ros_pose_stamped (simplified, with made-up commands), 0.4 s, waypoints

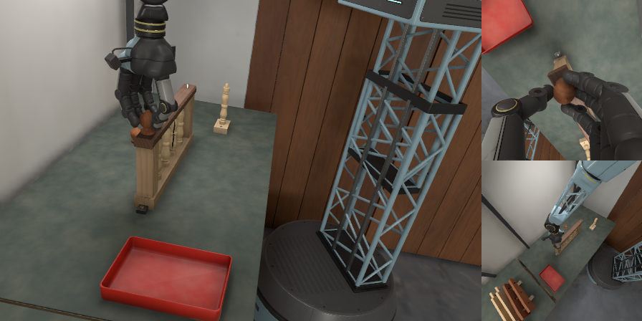R 736 189 236, 0 -1 -100, 61 -79 1, 30, tips 0 -24 175, 30 10 173, 0 30 178, -30 10 173. Camera 773 954 571, -28 -83 -49, -96 25 13
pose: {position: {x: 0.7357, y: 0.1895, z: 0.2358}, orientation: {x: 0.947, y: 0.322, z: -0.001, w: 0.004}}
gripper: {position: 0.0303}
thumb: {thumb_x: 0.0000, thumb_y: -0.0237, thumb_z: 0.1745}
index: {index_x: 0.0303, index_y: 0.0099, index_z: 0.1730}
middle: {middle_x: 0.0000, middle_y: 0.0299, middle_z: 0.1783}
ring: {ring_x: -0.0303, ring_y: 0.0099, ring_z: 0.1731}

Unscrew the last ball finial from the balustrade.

pose: {position: {x: 0.7373, y: 0.1867, z: 0.2358}, orientation: {x: 0.729, y: 0.684, z: 0.002, w: 0.002}}
gripper: {position: 0.0154}
thumb: {thumb_x: 0.0000, thumb_y: -0.0081, thumb_z: 0.1688}
index: {index_x: 0.0303, index_y: 0.0143, index_z: 0.1747}
middle: {middle_x: 0.0000, middle_y: 0.0098, middle_z: 0.1734}
ring: {ring_x: -0.0303, ring_y: 0.0143, ring_z: 0.1748}
